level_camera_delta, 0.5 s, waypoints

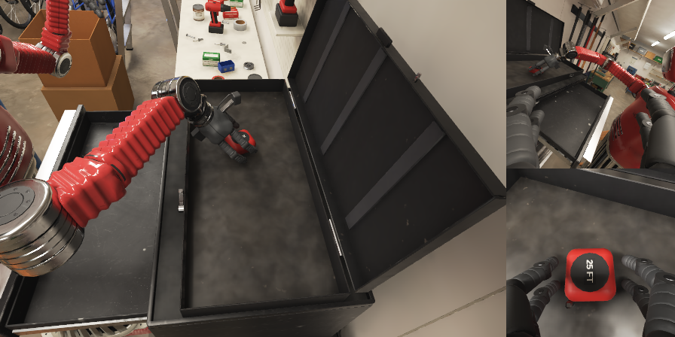R 4 561 559, 54 79 30, 48 0 -88, 83, tips 18 -50 147, 18 49 147, -18 52 147, -18 -52 147. L -454 356 841, 44 10 -89, -81 -39 -44, 126, tips 18 74 147, 18 -74 147, -18 -74 147, -18 74 147. Camera 684, 6 77 64, 100 -7 0

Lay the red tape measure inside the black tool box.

R495476497500500500502t500500500i500501500m500500500r500500500 L500500500
